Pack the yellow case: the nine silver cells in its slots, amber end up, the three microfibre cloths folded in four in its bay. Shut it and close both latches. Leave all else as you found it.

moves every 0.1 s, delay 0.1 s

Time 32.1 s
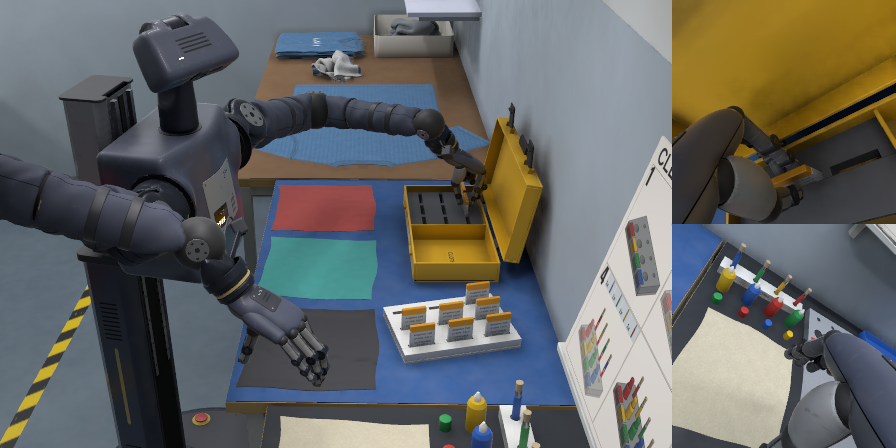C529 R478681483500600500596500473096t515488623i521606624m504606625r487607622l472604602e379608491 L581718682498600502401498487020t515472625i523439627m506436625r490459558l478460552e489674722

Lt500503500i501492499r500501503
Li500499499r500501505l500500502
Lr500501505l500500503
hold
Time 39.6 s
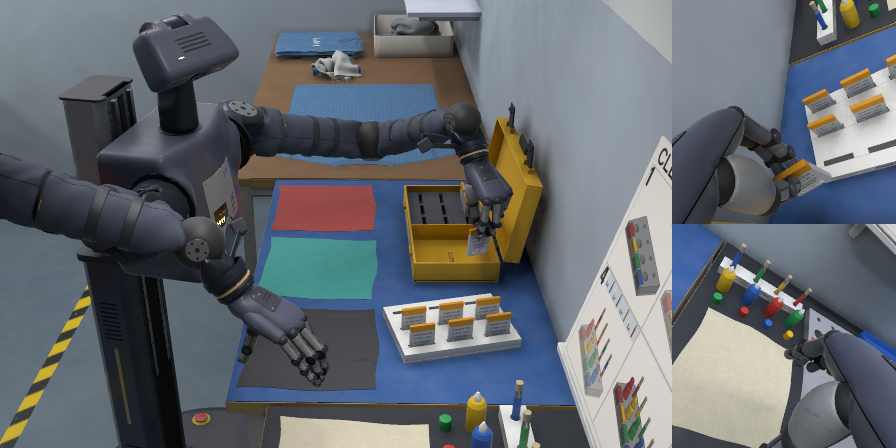C529 R479681483500600500596500473096t515488623i521606624m504606625r487607622l472604602e379608491 L573694606501600500449500586002t515462624i524445625m506444625r490458556l478458551e521679686

L502501533500484500500
L502501533500484500500
L502501534500485500500
L502501534500485500500
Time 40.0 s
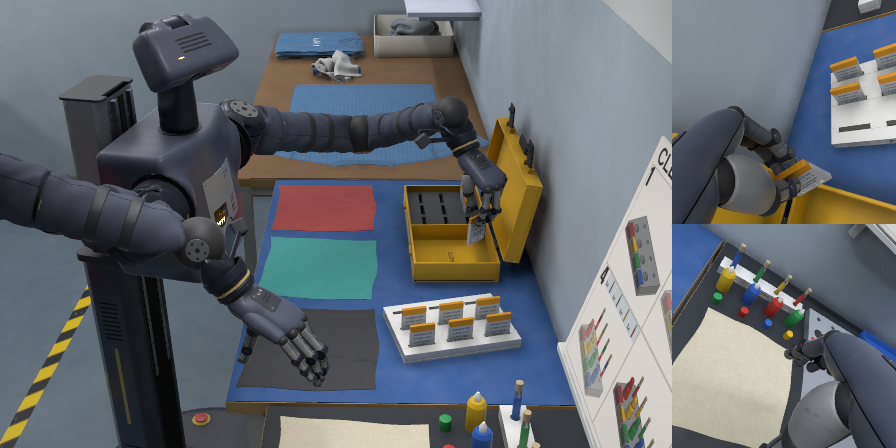C529 R478681483500600500596500473096t515488623i521606624m504606625r487607622l472604602e379608491 L575694618501600500432501574002t515462624i524445625m506444625r490458556l478458551e515679696

L502501533500484501500
L502501533500484500500
L503501533500484500500
L503501533501484500500e485491519
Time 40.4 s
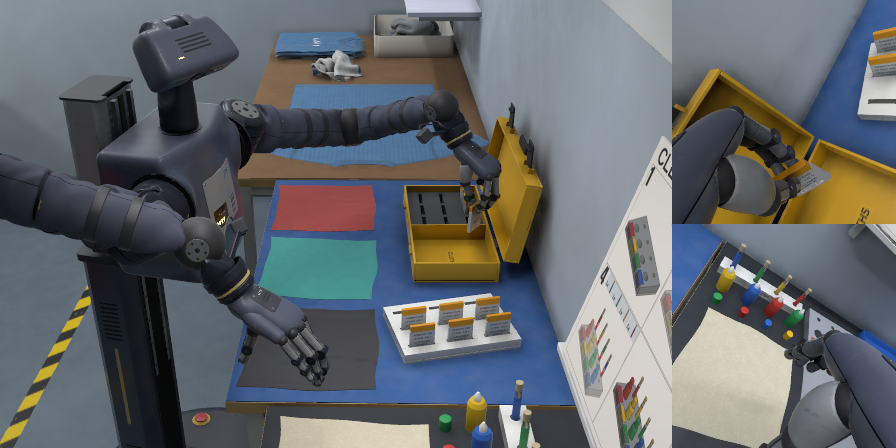C529 R479681483500600500596500473096t515488623i521606624m504606625r487607622l472604602e379608491 L576695633501600499417501556002t515462624i524445625m506444625r490458556l478458551e509678705

L502501533501484500500e485493517
L502500534500484500500e485496515
L502501533500484500500e486494514
L502501533500484500500e486495513
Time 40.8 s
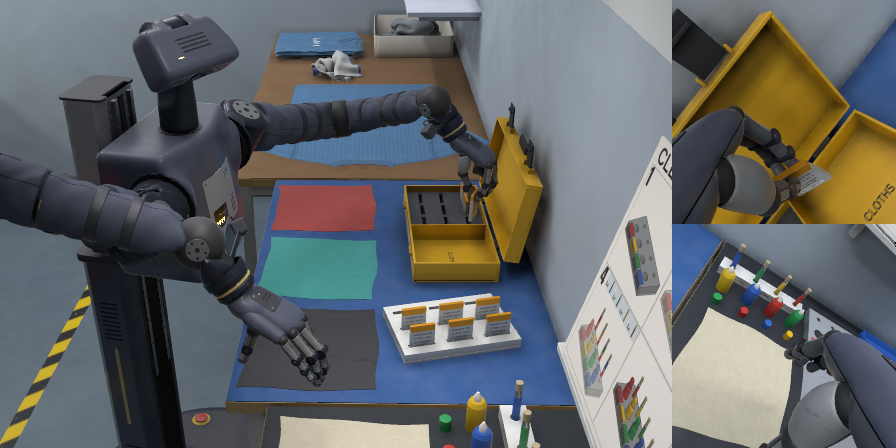C529 R478681483500600500596500473096t515488623i521606624m504606625r487607622l472604602e379608491 L578696649501600500405501531002t515462624i524445625m506445625r490458556l478458551e503675712

L502501533500484500500e487494512
L502504534500484500500e487495511
L502507534501484500500
L502515527501487500500
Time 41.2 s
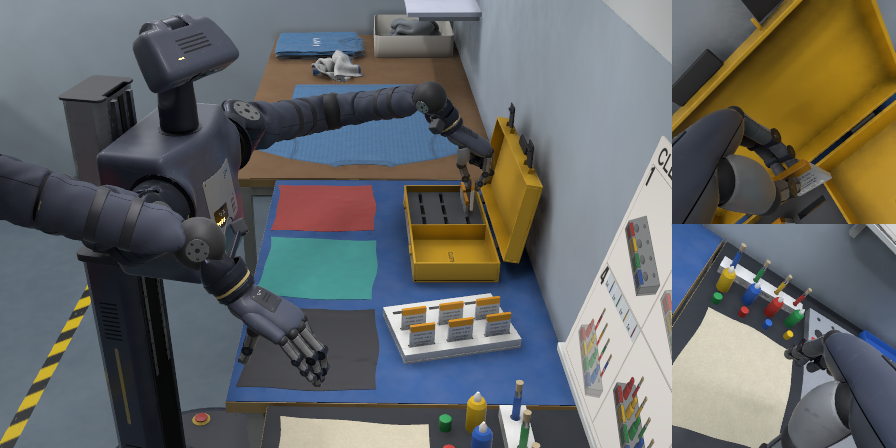C529 R478681483500600500596500473096t515488623i521606624m504606625r487607622l472604602e379608491 L580697661501600500401501511002t515462624i524445625m506444625r490458556l478458551e497673717

L501524515500493500500
L500527506500497500500
L500523502
L500515500
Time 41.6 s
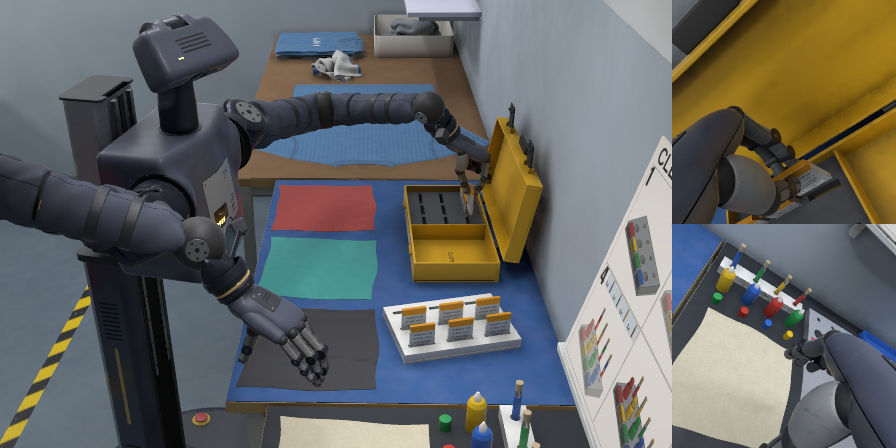C529 R479681483500600500596500473096t515488623i521606624m504606625r487607622l472604602e379608491 L580706668501600500400501501002t515462624i524445625m506445625r490458556l478458551e494674719

hold
L500501500
Lt502487495r500499500
hold
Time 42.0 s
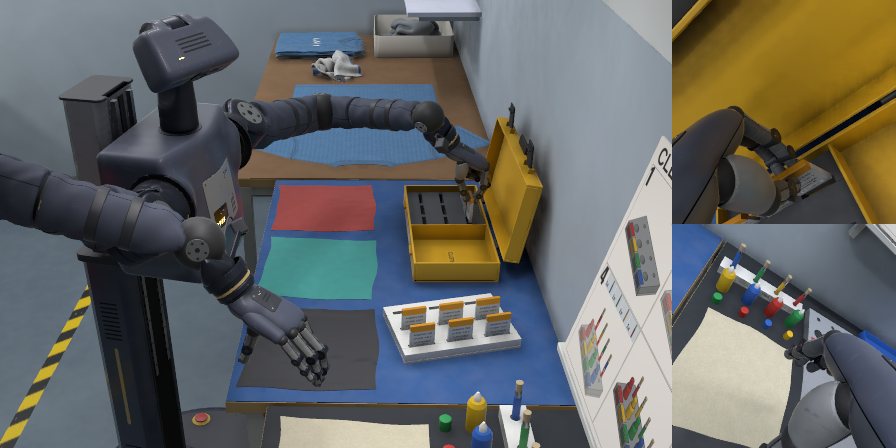C529 R478681483500600500596500473096t515488623i521606624m504606625r487607622l472604602e379608491 L580709668501600500400501501002t515462624i524445625m506445625r490458556l478458551e494674719

L499501500
L498503499502501499500
L499504499503502499500
L499505500
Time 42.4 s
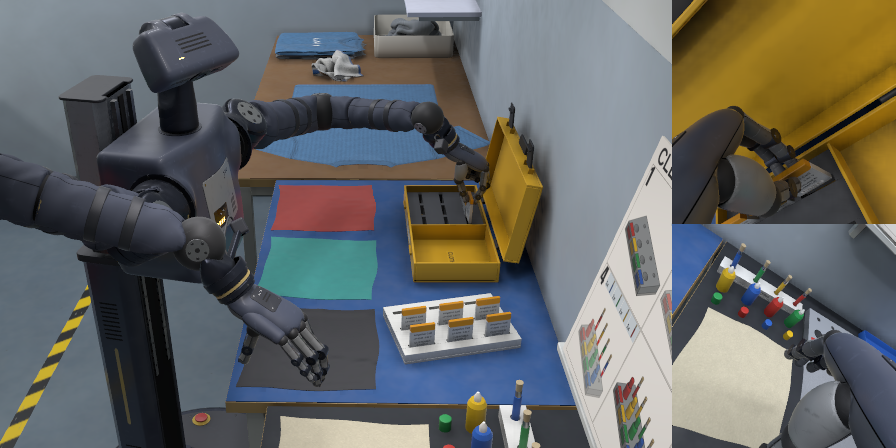C529 R478681483500600500596500473096t515488623i521606624m504606625r487607622l472604602e379608491 L580710667502600502400502502002t516462624i524445625m506445625r490457556l478458551e494675719

L500505500501500500500
L500505500
L500505500
L500505500
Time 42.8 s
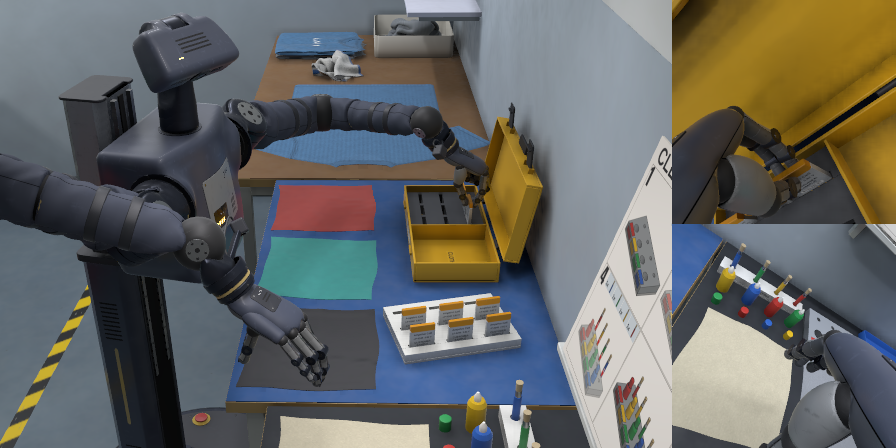C529 R478681483500600500596500473096t515488623i521606624m504606625r487607622l472604602e379608491 L580713668502600503400502502002t516462624i524445625m506445625r490457556l478458551e493675719

L500505500
L500506500
L500506500
L500505500
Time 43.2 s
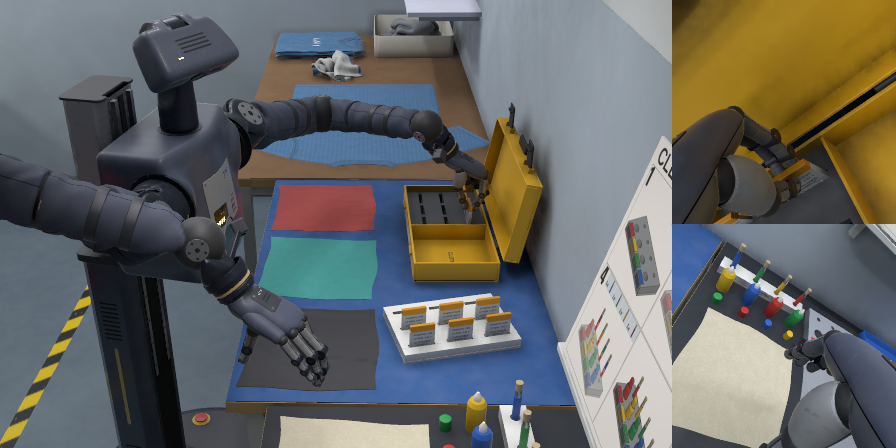C529 R478681483500600500596500473096t515488623i521606624m504606625r487607622l472604602e379608491 L580715668502600503400502502002t516462624i524445625m506445625r490457556l478458551e493676719

L500504500
L500505500
L499505500
L499505500
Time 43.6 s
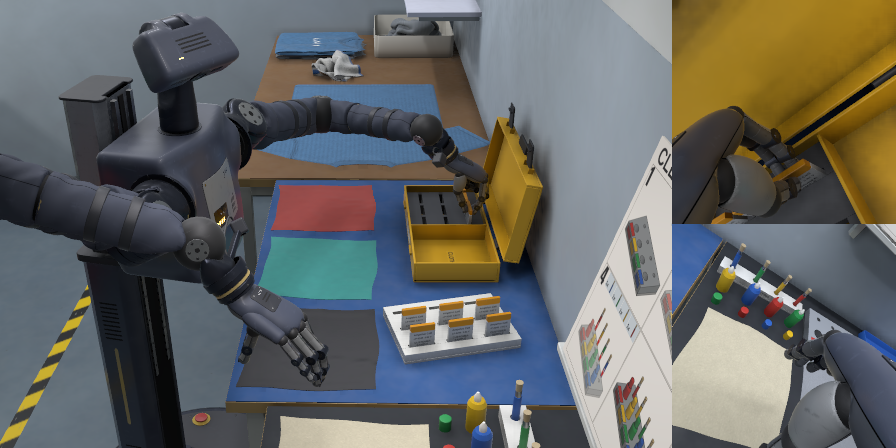C529 R478681483500600500596500473096t515488623i521606624m504606625r487607622l472604602e379608491 L580717668502600503400502502002t516462624i524445625m506445625r490457556l478458551e493676719

L500504500
hold
hold
Lt502490497i498506498m500505498
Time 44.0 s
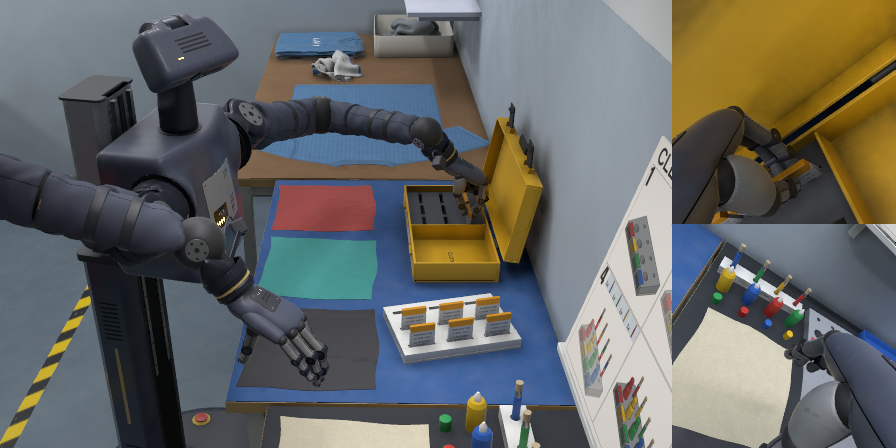C529 R478681483500600500596500473096t515488623i521606624m504606625r487607622l472604602e379608491 L580718668502600503400502502002t516462624i524445625m506445625r490457556l478458551e493677719

Lt501497499i499502499m500502499
Lt500501500i500499500m500499500
Lt500502500i501498500m500498500
Lt500503500i500496500m500496500
Lt500504500i500495500m500495500
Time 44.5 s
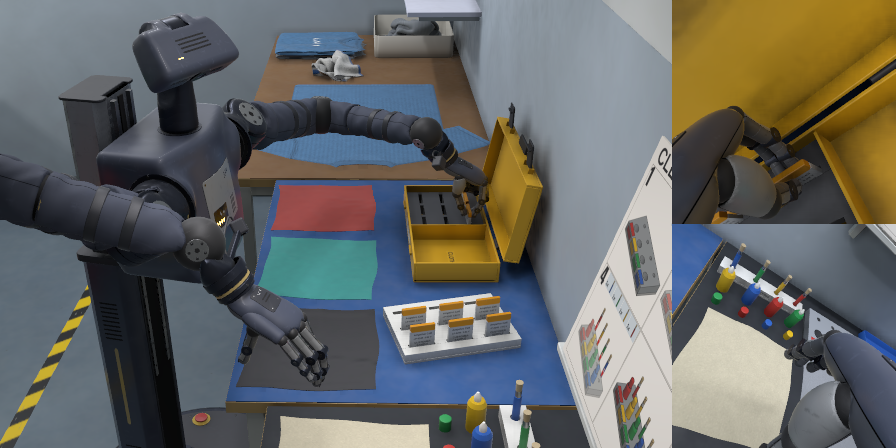C529 R478681483500600500596500473096t515488623i521606624m504606625r487607622l472604602e379608491 L580718668502600503400502502007t515465624i524443625m507443625r490457556l478458551e493677719

Lt500510500i500489500m500489500r500502503l500502504
Lr500503504l500501503
Lr500502506l501502506
Ll500501503
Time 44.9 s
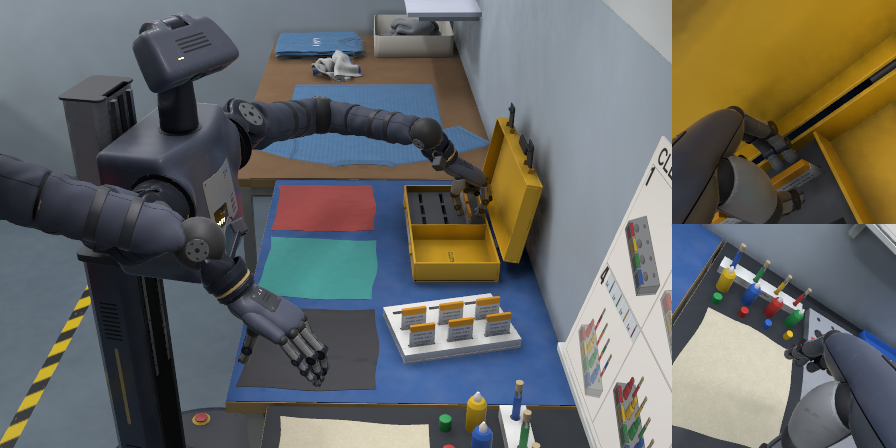C529 R478681483500600500596500473096t515488623i521606624m504606625r487607622l472604602e379608491 L580718668502600503400502502027t515474624i524432625m507432625r490460560l478460554e493677719

Ll500500502
Lr500500502l500500502
Lr500500502
Lr500500502
Lr500500502l500500502
hold
Ll501500501
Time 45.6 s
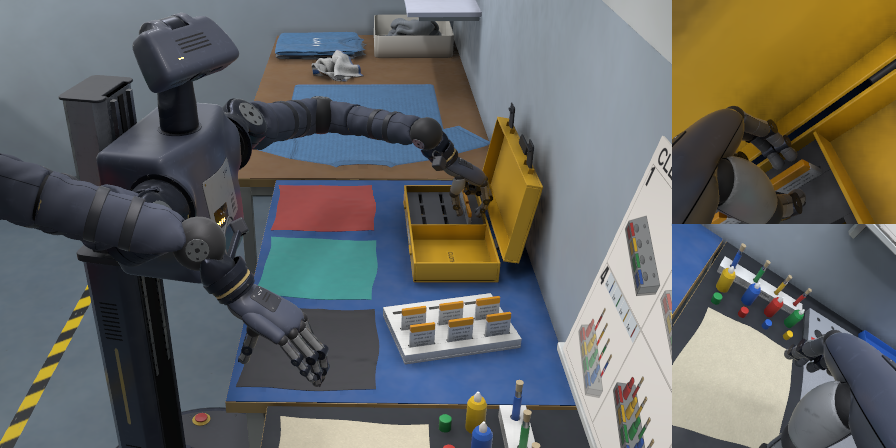C529 R478681483500600500596500473096t515488623i521606624m504606625r487607622l472604602e379608491 L580718668502600503400502502028t515475624i524432625m507432625r490460566l478461559e493677719

L500499500
L500493500
L500485500
L499476499
L498471496500501500500
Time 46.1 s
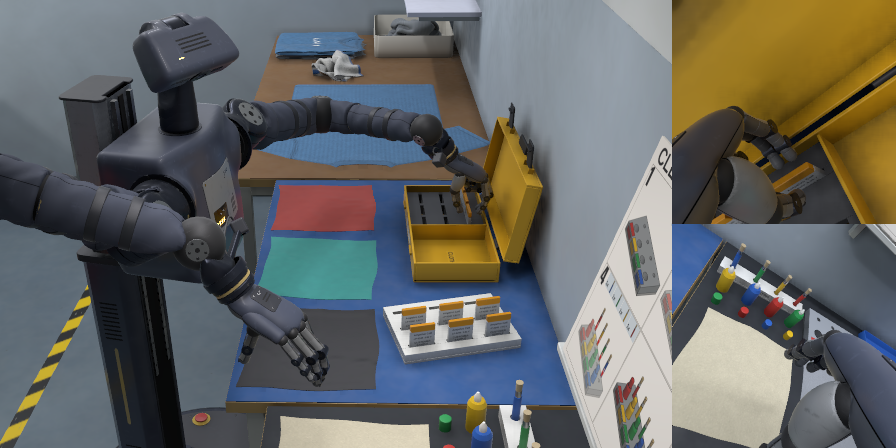C529 R479681483500600500596500473096t515488623i521606624m504606625r487607622l472604602e379608491 L580714668502600503400502502028t515475624i524432625m507432625r490460566l479461559e493675719

L494472485500506500500
L490477473500510501500
L487487465500513501500
L486496461500515501500e509501494
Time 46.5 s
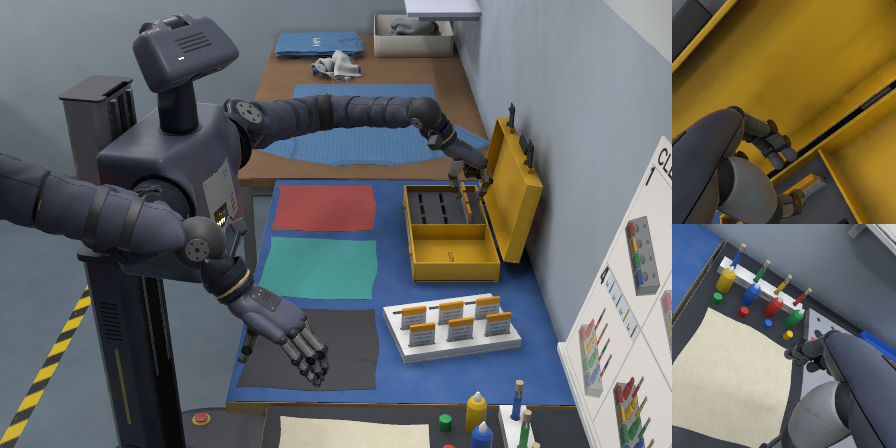C529 R478681483500600500596500473096t515488623i521606624m504606625r487607622l472604602e379608491 L576703660502600503401502512028t515475624i524432625m507432625r490460566l479461559e496675717

L485500459499515501500e509503493
L485500460499515500500
L484500460500515500500
L484500459500515501500
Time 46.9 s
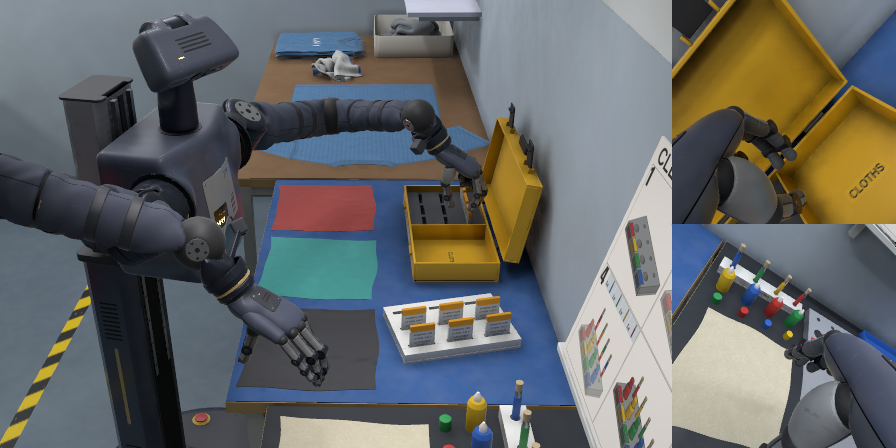C529 R478681483500600500596500473096t515488623i521606624m504606625r487607622l472604602e379608491 L569703643502600502406502534028t515475624i524432625m507432625r490460566l479461559e501677713

L485500459499515501500
L485500459499515501500
L485500460500516500500
L485500460500516500500
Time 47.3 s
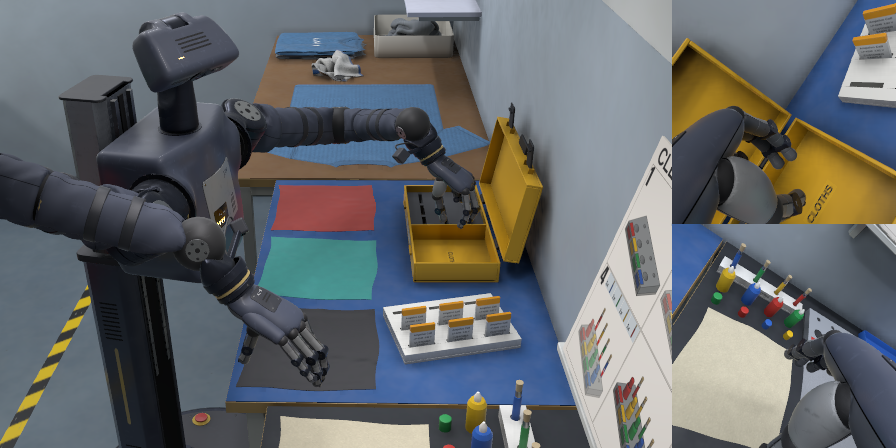C529 R478681483500600500596500473096t515488623i521606624m504606625r487607622l472604602e379608491 L562703625502600501416501555028t515475624i524432625m507432625r490460566l479461559e507681705

L484500459499515501500
L484500459499515501500
L485500460500515501500
L485500460500515500500
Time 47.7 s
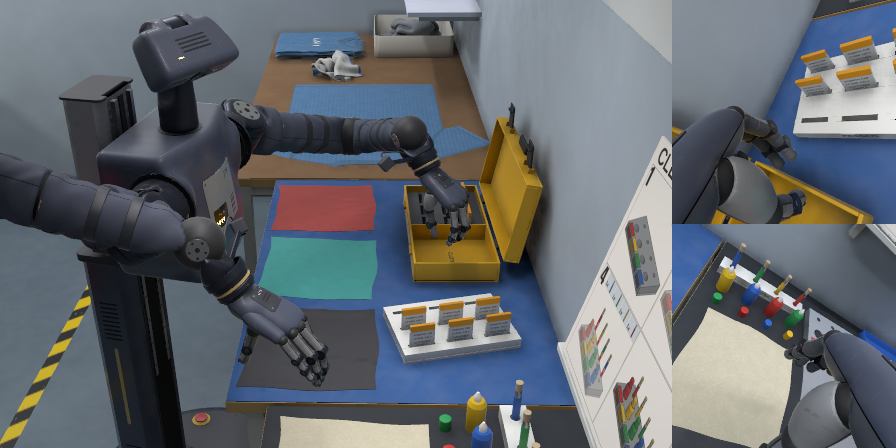C529 R478681483500600500596500473096t515488623i521606624m504606625r487607622l472604602e379608491 L554703608501600501431500572028t515475624i524432625m507432625r490460566l479461559e514684695

L485500459499515500500e516502474
L485500459499515501500
L485500460499515501500
L485500460499515500500
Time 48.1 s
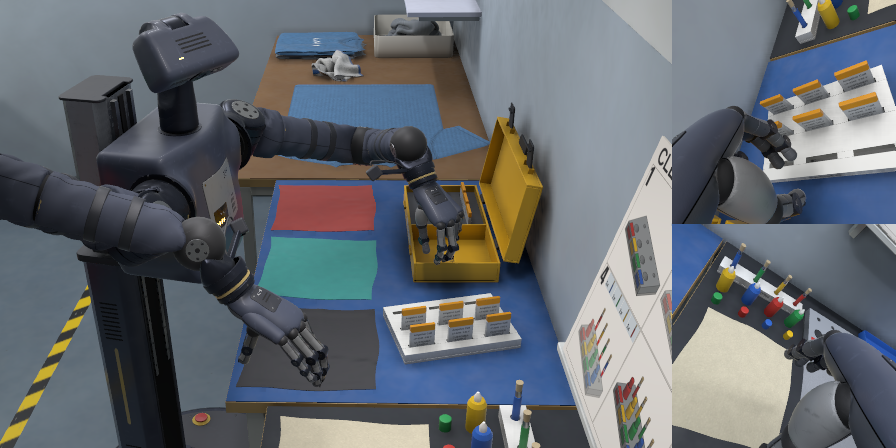C529 R478681483500600500596500473096t515488623i521606624m504606625r487607622l472604602e379608491 L547703590501600501449500586028t515475624i524432625m507432625r490460566l479461559e520685682

L484500460500515500500
L485501460500515500500
L486509463499514501500
L488518468499511501500
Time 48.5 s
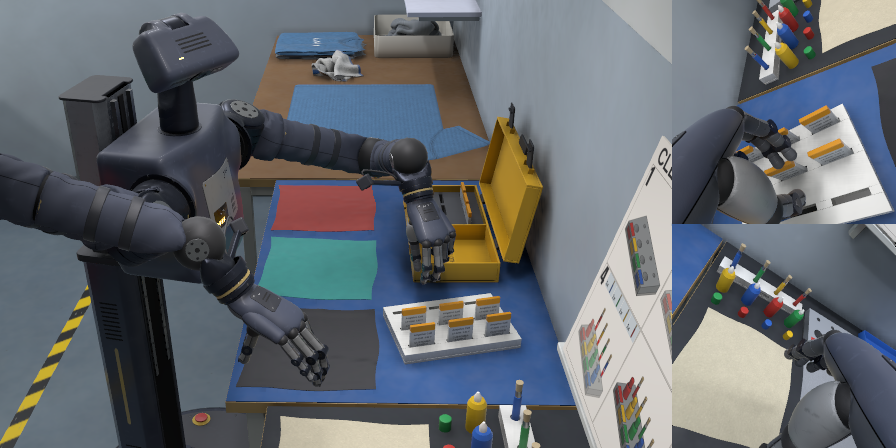C529 R478681483500600500596500473096t515488623i521606624m504606625r487607622l472604602e379608491 L539705572500600500472500596028t515475624i524432625m507432625r490460566l479461559e524687668

L493526481500507500500
L497529493
L499526500
L500519501499500500500
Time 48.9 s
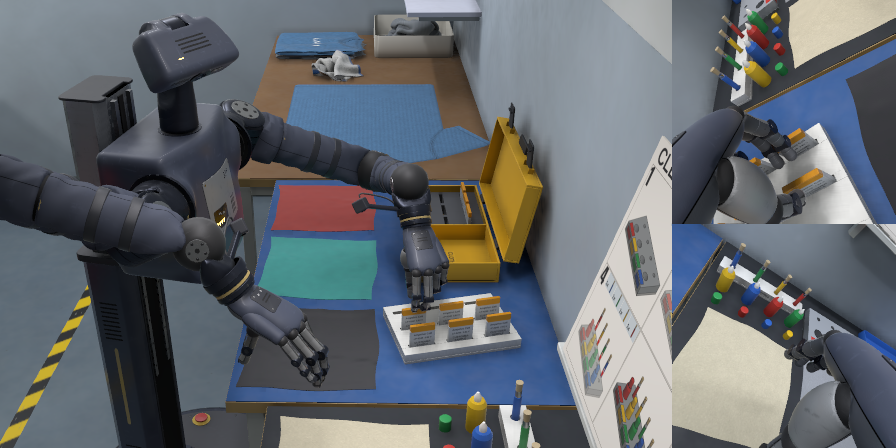C529 R478681483500600500596500473096t515488623i521606624m504606625r487607622l472604602e379608491 L537715566500600501478499598028t515475624i524432625m507432625r490460566l479461559e522692665

L500510500
hold
L500500500
hold
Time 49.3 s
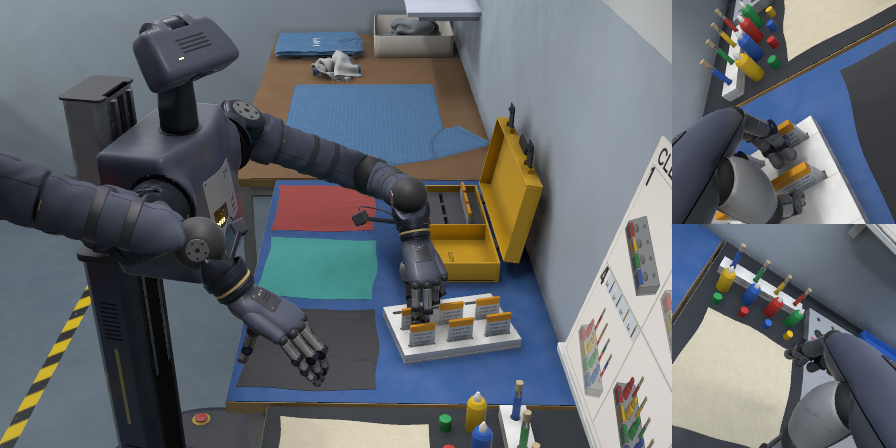C529 R478681483500600500596500473096t515488623i521606624m504606625r487607622l472604602e379608491 L537719566500600500478500598028t515475624i524432625m507432625r490460566l479461559e522694666

Lt500496500i499505500m500504500
Lt500495500m500505500
Li500505500m500505500
Lt500496500i500505500m500505500
Lt500496500i500505500m500505500
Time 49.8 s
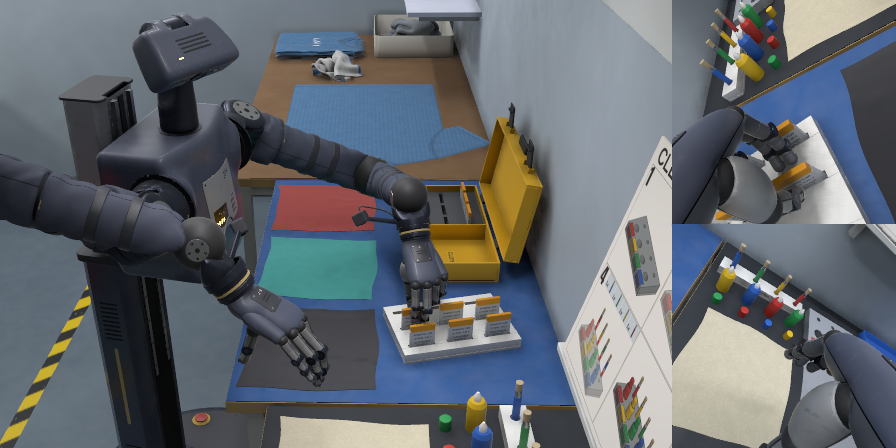C529 R478681483500600500596500473096t515488623i521606624m504606625r487607622l472604602e379608491 L537718566500600500478500598017t516470624i524438626m507437625r490460566l479461559e522694666

Lt499496500i500506500m500505500
Lt499496500i500506500m500506500
Lt500496500i500506500m500505500
Lt500495500i500506500m500506500
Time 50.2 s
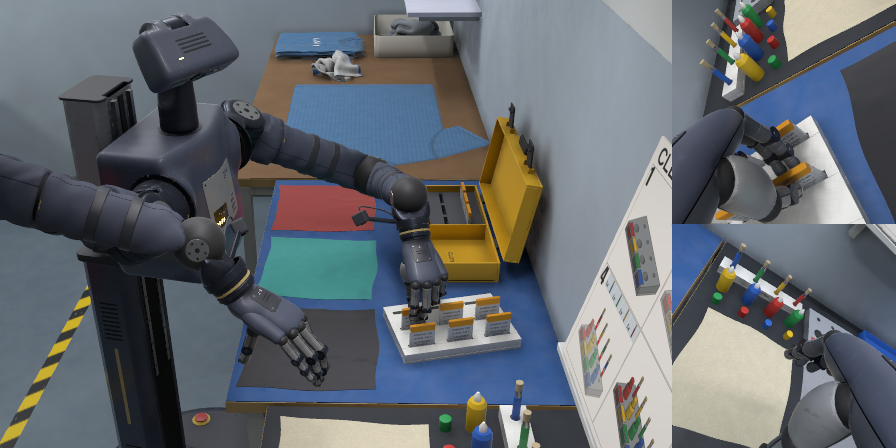C529 R478681483500600500596500473096t515488623i521606624m504606625r487607622l472604602e379608491 L537718566500600500478500598006t515465625i524445626m507444626r490460566l479461559e522694666

Lt500499500
Lt501495498i499503498m500502498
Lt501489496i498504497m499503497r500500497l500500498
Lt502485495i498504498m499504497
